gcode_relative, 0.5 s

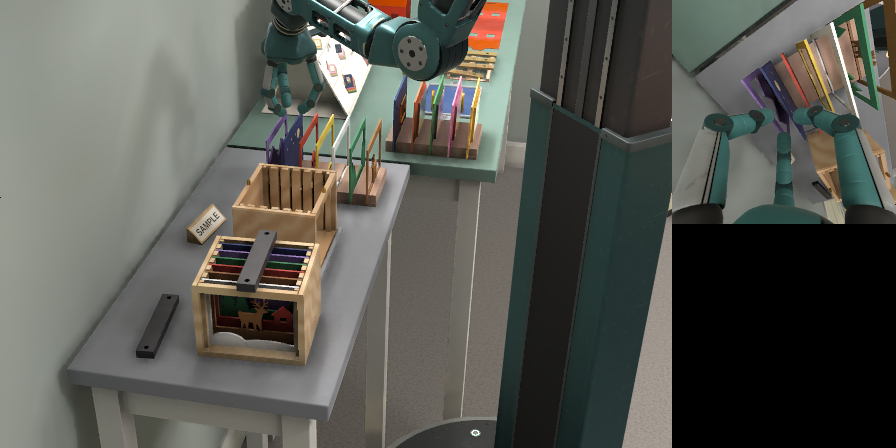R 215 -431 957, 0 0 -100, 16 99 0, 27, tips 0 -23 151, 19 11 150, -19 11 151. Base. Camera 897 1056 1673, -40 -76 -51, -89 46 0

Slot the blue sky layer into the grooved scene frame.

G91 G1 X-0.1 Y0.0 Z-3.6 A0.0 B0.0 C0.0 S31.7
M100 (thumb) 0.0 -9.6 5.3
M100 (index) 12.6 7.8 7.7
M100 (middle) -12.5 7.7 7.7
